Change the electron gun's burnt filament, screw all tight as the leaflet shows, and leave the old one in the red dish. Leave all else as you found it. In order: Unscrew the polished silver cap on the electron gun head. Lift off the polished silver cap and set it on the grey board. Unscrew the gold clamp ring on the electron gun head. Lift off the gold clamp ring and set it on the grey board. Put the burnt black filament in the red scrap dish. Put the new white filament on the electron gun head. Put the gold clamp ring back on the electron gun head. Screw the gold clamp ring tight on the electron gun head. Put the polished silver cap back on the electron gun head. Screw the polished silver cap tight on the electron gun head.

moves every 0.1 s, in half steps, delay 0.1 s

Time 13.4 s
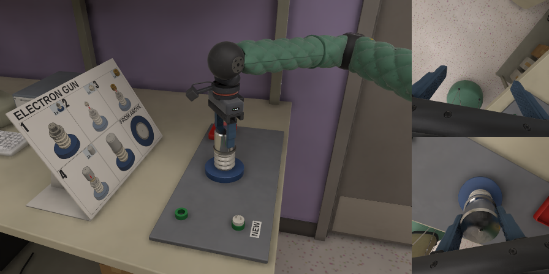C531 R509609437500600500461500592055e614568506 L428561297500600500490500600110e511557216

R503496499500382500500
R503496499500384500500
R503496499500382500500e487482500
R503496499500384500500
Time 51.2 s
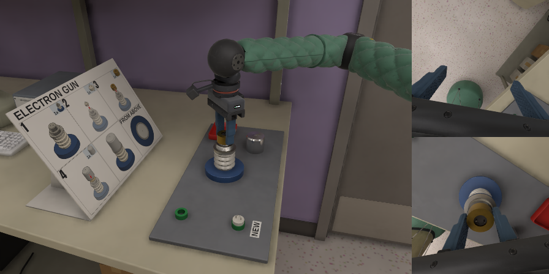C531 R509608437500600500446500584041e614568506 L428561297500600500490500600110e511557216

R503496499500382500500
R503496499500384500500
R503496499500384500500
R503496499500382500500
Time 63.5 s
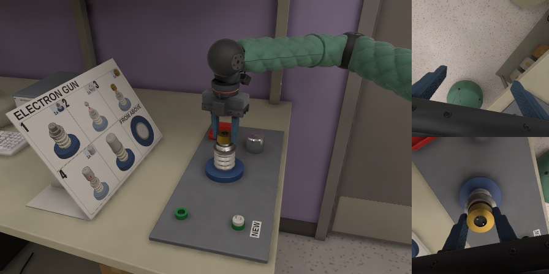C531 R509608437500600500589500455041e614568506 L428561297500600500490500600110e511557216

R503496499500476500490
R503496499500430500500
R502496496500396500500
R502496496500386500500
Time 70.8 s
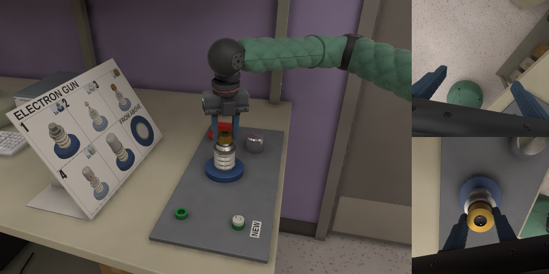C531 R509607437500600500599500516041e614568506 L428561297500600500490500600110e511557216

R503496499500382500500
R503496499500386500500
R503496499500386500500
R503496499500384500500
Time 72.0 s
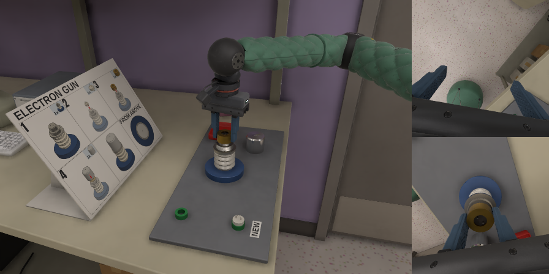C531 R509607437500600500407500536041e614568506 L428561297500600500490500600110e511557216

R503494499500384500500
R503494499500386500500
R503492499500386500500
R503492499500384500500
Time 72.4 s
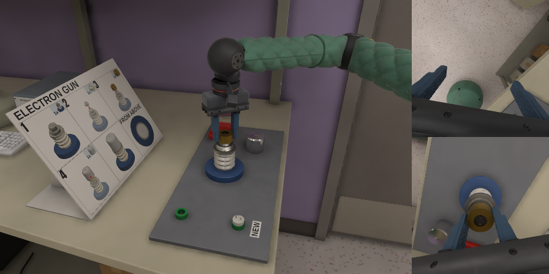C531 R509607437500600500410500455041e614569506 L428561297500600500490500600110e511557216

R503490499500384500500
R503490499500382500500
R503490499500382500500
R503490499500392500500e490482502
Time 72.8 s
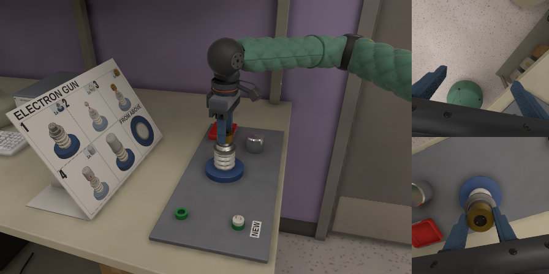C531 R509607437501600500473500404041e614569506 L428561297500600500490500600110e511557216

R504492497500430500500e491482500
Re491486500
hold
hold
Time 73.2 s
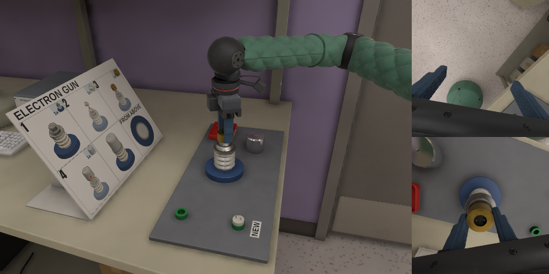C531 R509606437501600500524500403041e614568506 L428561297500600500490500600110e511557216

R501480498500510500500
R501466498500520500500
R503456499501538503500
R503456499502550501500
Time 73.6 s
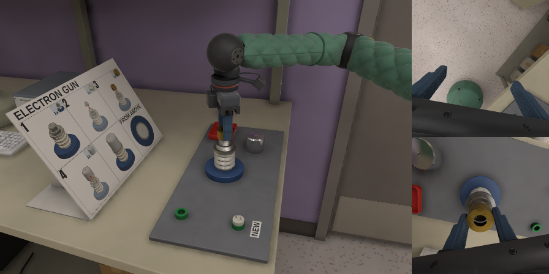C531 R509604437501600500518500402041e613567506 L428561297500600500490500600110e511557216

R503462499500544500500
R501474498500530500500
R501486498500516500500
hold
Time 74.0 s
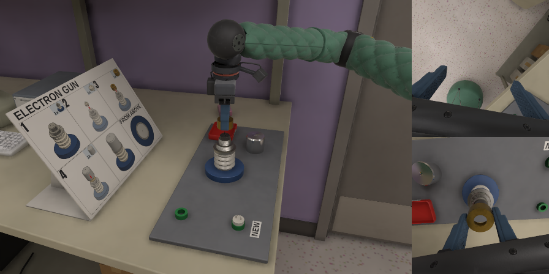C531 R509597437500600500488500401041e612566506 L428561297500600500490500600110e511557216

hold
R504496497
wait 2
R499496479500510500500
R494496459500524500500
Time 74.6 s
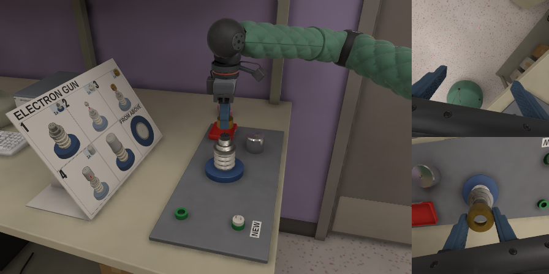C531 R509596437500600500486500401041e612566506 L428561297500600500490500600110e511557216

R489494434500536500500
R487496417500548500500
R486500405500556500500e423418478
R485510398499564502500e417420473
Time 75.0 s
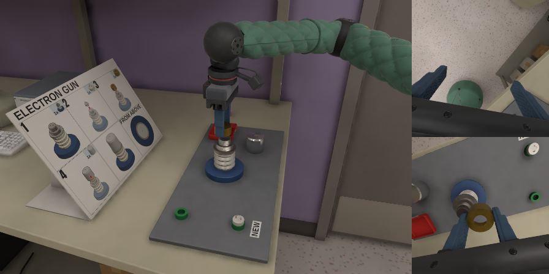C531 R507596425500600500462501407041e604555504 L428561297500600500490500600110e511557216

R485528402499572502500e416430470
R486546414499576502500
R491566435498576499500
R494576454499572502500
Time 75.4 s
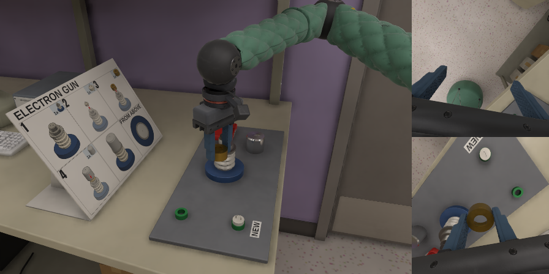C531 R503603406500600501422501437041e588540499 L428561297500600500490500600110e511557216

R498578474499562502500
R500574487499550502500e464482482
R503564495500540500500
R504554497500534500500
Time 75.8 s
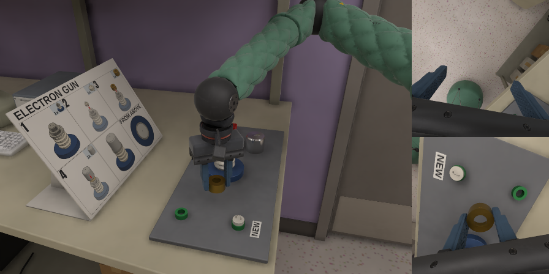C531 R502619399500600500403500477041e580536495 L428561297500600500490500600110e511557216

R503544499500528500500
R502534501499522502500e476490485
R503524499500516500500e476480485
R501514498500510500500e478480486
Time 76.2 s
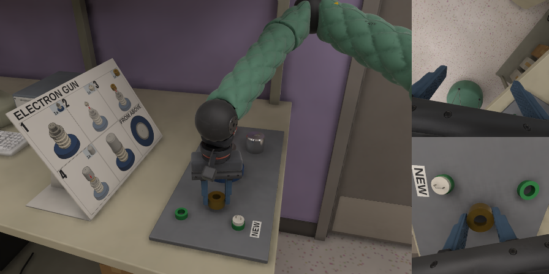C531 R502630399500600500400500499041e577535493 L428561297500600500490500600110e511557216

R501506498e480486487
R501500498
hold
hold
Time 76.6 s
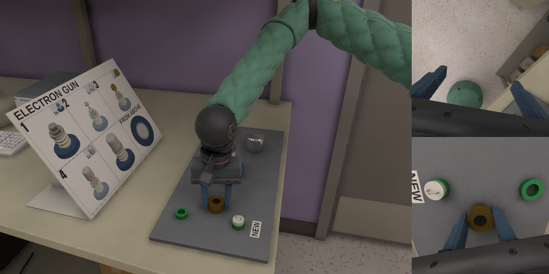C531 R502632399500600500400500503041e575533492 L428561297500600500490500600110e511557216

hold
hold
R503496499500500500519
hold
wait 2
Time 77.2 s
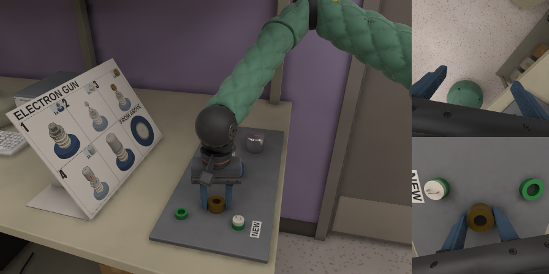C531 R502633399500600500400500503055e575533492 L428561297500600500490500600110e511557216

R503488499502502501500
R503470499502506501500
R501446498500510500484
R501424498500518500500
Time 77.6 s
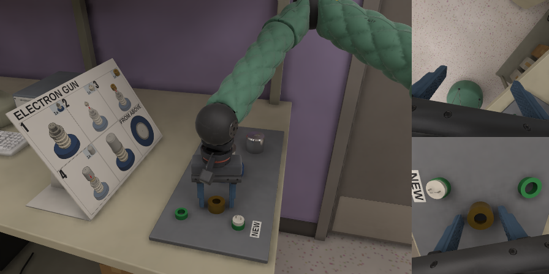C531 R502630399500600500400500505060e576532493 L428561297500600500490500600110e511557216

R503410499500522500500
R504398502500526500500e517484502
R505400512500528500500e523494507
R508404529500532500500e532504512
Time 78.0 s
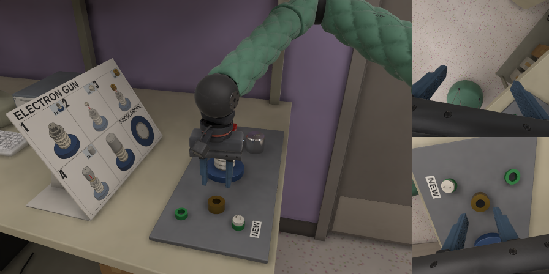C531 R502613399500600500402500520044e582530494 L428561297500600500490500600110e511557216

R512418551500534500500e547522522
R516440574500534500500e556548527
R519464589501532498500e560574531
R519482593501530498500
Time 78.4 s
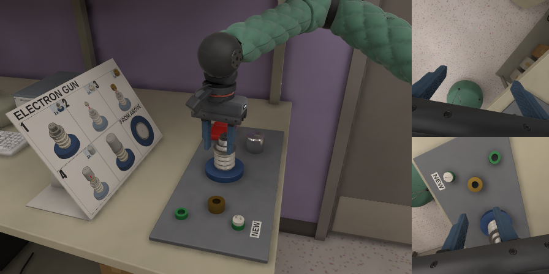C531 R504596409499600500409500542044e593536500 L428561297500600500490500600110e511557216

R518492591501526498500
R518498579503522499500
R515502566503518499500
R513504554502516501500
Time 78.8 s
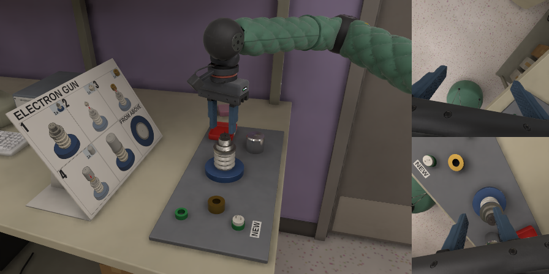C531 R507594428500600499419501559044e606557505 L428561297500600500490500600110e511557216

R509508539502512501500
R506510523502510501500
R503508511501506498500
R504504502
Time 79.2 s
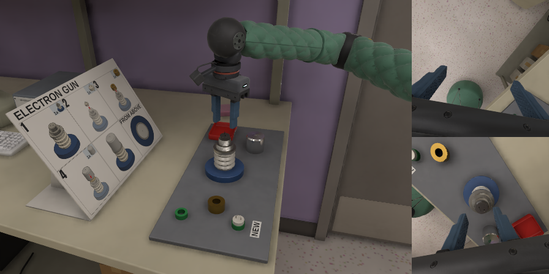C531 R509596437500600500425500566044e611568506 L428561297500600500490500600110e511557216

hold
hold
hold
R503512499
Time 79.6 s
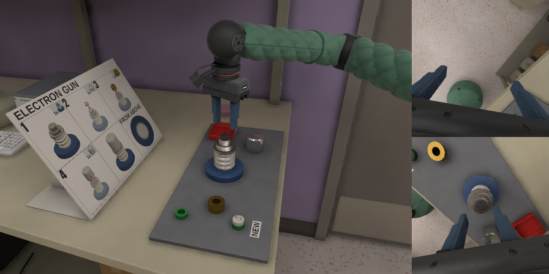C531 R509597437501600500426500567044e612569506 L428561297500600500490500600110e511557216

R503526499
R503532499
R503528499
R501522498
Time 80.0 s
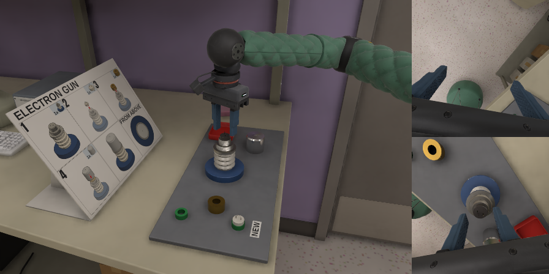C531 R509603437501600500426501567044e612571506 L428561297500600500490500600110e511557216

R501512498
R503506499
hold
R504498497
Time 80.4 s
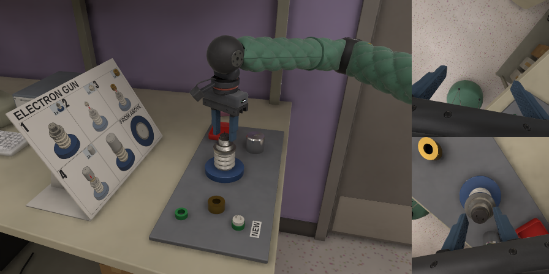C531 R509606437501600500426500567044e613572506 L428561297500600500490500600110e511557216

R504496497500500500478
hold
hold
hold
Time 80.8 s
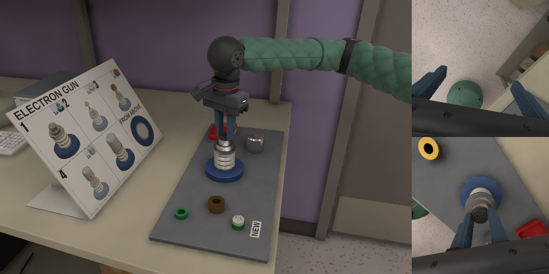C531 R509606437501600500426501567025e613572506 L428561297500600500490500600110e511557216

R501494498
R501482498502500501496
R503466499
R503452499
R503446499
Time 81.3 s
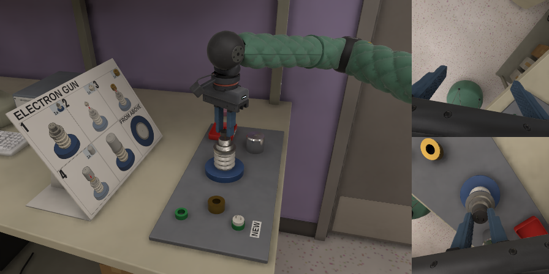C531 R509602437500600501426500567025e612571506 L428561297500600500490500600110e511557216

R503454499
R504468497
R502482496
hold
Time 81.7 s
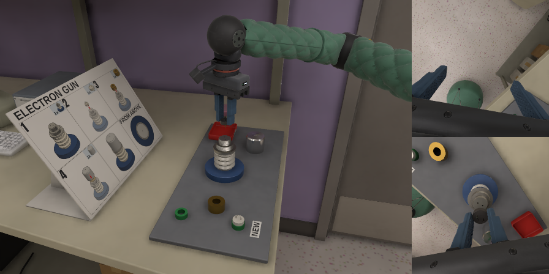C531 R509594437500600500426500567025e611568506 L428561297500600500490500600110e511557216

hold
hold
R503498520
R504498545e515524501
R505500573e527544500
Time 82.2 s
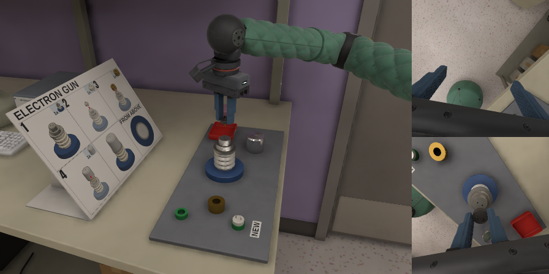C531 R509594439500600501426500567025e611569506 L428561297500600500490500600110e511557216

R505502590500500500500e526548498
R504504606e527556496
R506502611e525548495
R505500613e521538495
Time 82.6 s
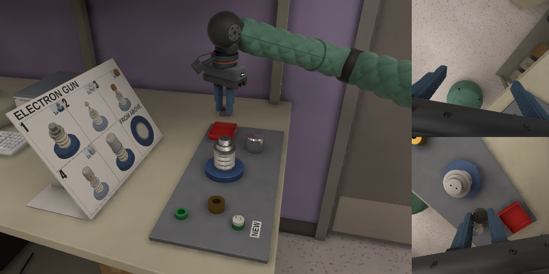C531 R509595457500600499426501567025e618582505 L428561297500600500490500600110e511557216

R505506613e522532496
R506520607e516528495
R505536599e522522496
R503554576e527502500
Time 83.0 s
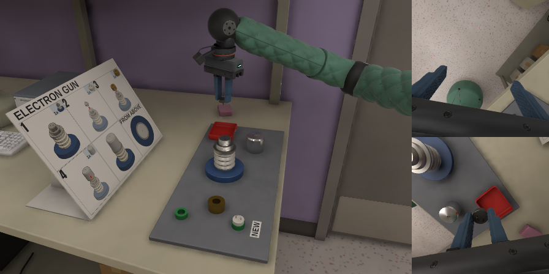C531 R510597477500600499426501567025e624592504 L428561297500600500490500600110e511557216

R504566554e529482504
R503562529e524476506
R503552513e512484504
R501536503e504492502
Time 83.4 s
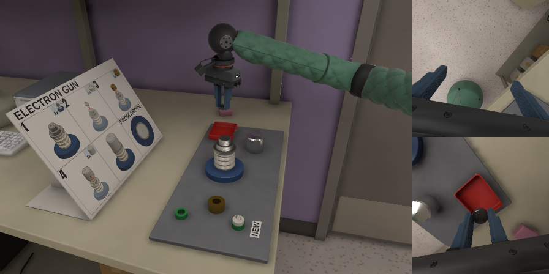C531 R510609492501600500426501567025e631592504 L428561297500600500490500600110e511557216

R500524500e499494502
R501510498
hold
hold
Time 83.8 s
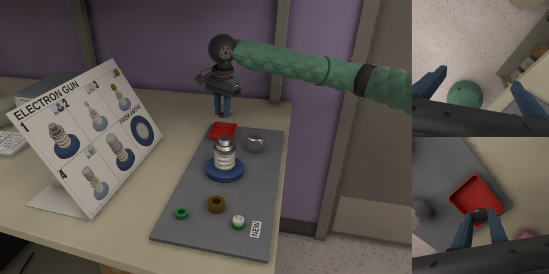C531 R510617493500600500426500567025e632593504 L428561297500600500490500600110e511557216

hold
R504510493
R506524489
R506536489
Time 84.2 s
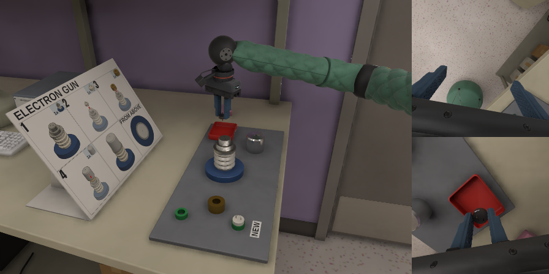C531 R510619492500600500426500567025e633593504 L428561297500600500490500600110e511557216

R505536491
R505532494
R505526496
R501518498
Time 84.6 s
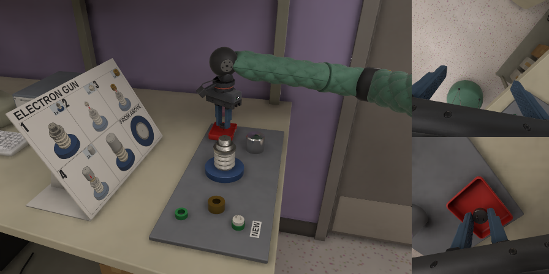C531 R511626491500600500426500567025e635595503 L428561297500600500490500600110e511557216

R501510498
hold
R503500499500500500514
R503498499500500500511
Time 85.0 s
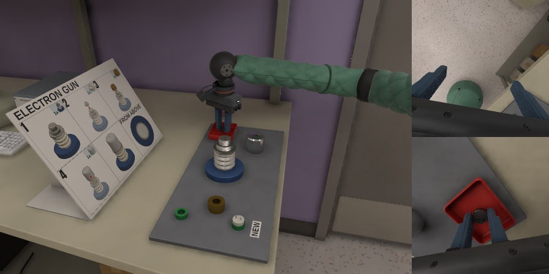C531 R511630491500600500426500567025e635596503 L428561297500600500490500600110e511557216

hold
hold
hold
hold
R502476496
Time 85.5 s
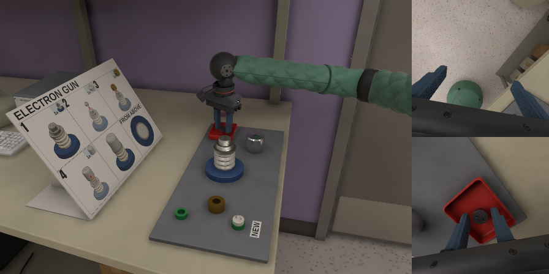C531 R511630491500600500426500567036e635596503 L428561297500600500490500600110e511557216

R501452498500498500508e486478506
R501424498e480470508
R502406496500496500500e473468509
R503398486500496500500e469466508
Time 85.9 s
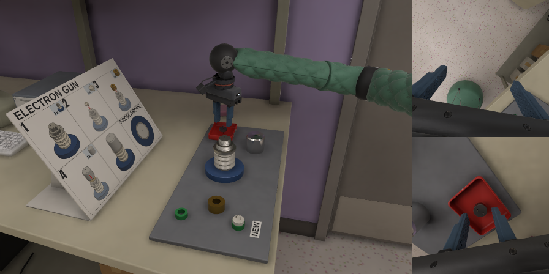C531 R511621491500600500425500566044e634594503 L428561297500600500490500600110e511557216

R502396470500496500500e464464508
R504414441500494500500e469460508
R506436415500494500500
R505460399500494500500
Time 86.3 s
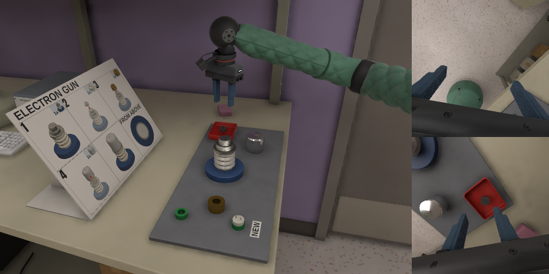C531 R511604487500600500423500564044e629589505 L428561297500600500490500600110e511557216

R504478392
R506490388498496499500
R505494386500494500500
R506496384
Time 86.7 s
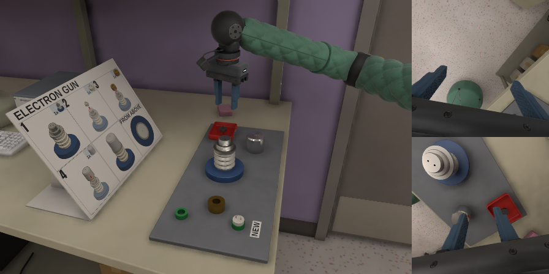C531 R512597463500600500421500561044e623583505 L428561297500600500490500600110e511557216

R507498386498496499500
R506498384498496499500
R505498386497496501500
R504496387497496501500
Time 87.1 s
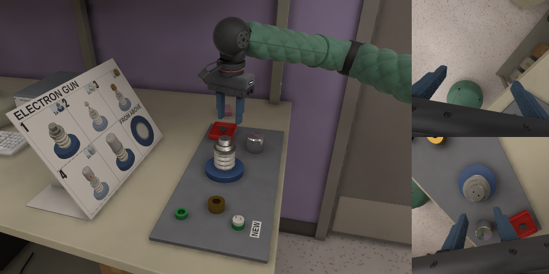C531 R513597443500600501419500559044e615572506 L428561297500600500490500600110e511557216

R505496386497494501500
R507498386e430400484
R507500386498496499500e422402477
R505506386498494499500e413400468
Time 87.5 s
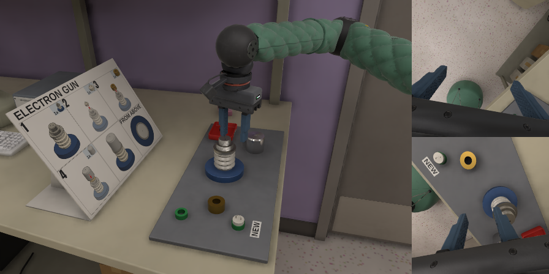C531 R514596417500600501417500556044e604554504 L428561297500600500490500600110e511557216

R503514389e411408463
R504532396499496502500
R506550406499494502500
R505564429497494501500
